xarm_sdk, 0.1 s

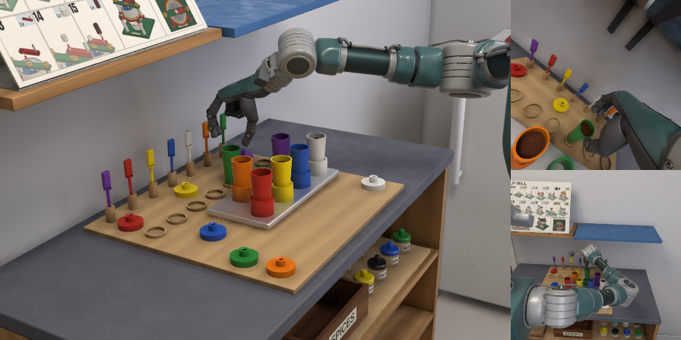R 693 -202 118, 18 1 -98, 98 6 18, 50, tips 15 14 124, 24 79 125, 7 79 126, -10 40 66, -22 39 59. Base. Camera -54 961 613, 47 -79 -38, -86 -50 -2
arm.set_servo_cartesian([693.3, -201.9, 118.4, 169.8, 0.1, 93.4])
arm.set_gripper_position(441)
arm.move_thumb(15.1, 14.2, 124.3)
arm.move_index(24.2, 78.9, 125.3)
arm.move_middle(6.7, 79.2, 125.6)
arm.move_ring(-9.7, 40.1, 65.9)
arm.move_little(-21.5, 39.4, 59.3)
base.move(0.0, 0.0, 0.0)

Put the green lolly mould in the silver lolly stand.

arm.set_servo_cartesian([693.7, -202.2, 108.6, 169.8, 0.1, 93.4])
arm.set_gripper_position(440)
arm.move_index(24.1, 79.1, 125.3)
arm.move_middle(6.6, 78.8, 125.6)
arm.move_ring(-9.7, 40.1, 65.8)
arm.move_little(-21.2, 39.3, 58.5)
base.move(0.1, 0.1, 0.0)
